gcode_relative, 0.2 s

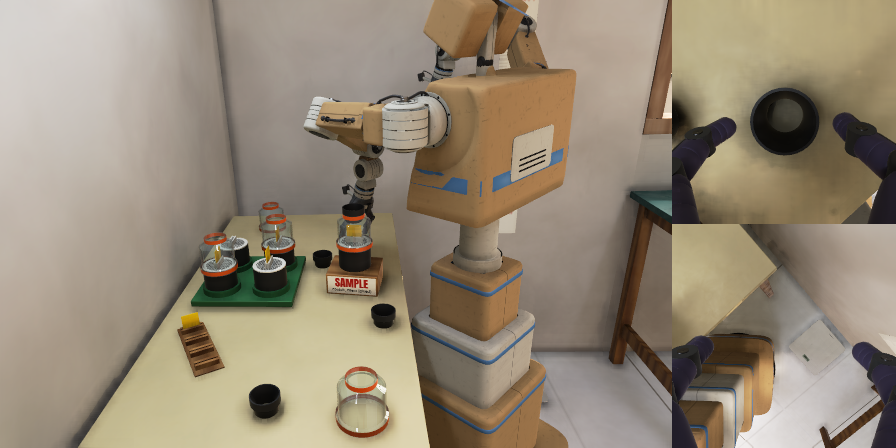R 390 -292 1125, 29 0 -96, 0 -100 0, 107, tips 0 -62 146, 0 61 147. L 398 68 819, 28 0 -96, -2 -100 0, 74, tips 0 46 146, 0 -45 146. Base. Camera -622 1067 1431, 69 -62 -37, -68 -73 -4

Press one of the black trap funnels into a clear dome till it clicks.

T1 G91 G1 X0.0 Y0.0 Z0.0 A0.0 B0.0 C0.0 S107.4
T2 G91 G1 X-0.7 Y0.0 Z-11.6 A0.0 B0.0 C0.0 S74.6
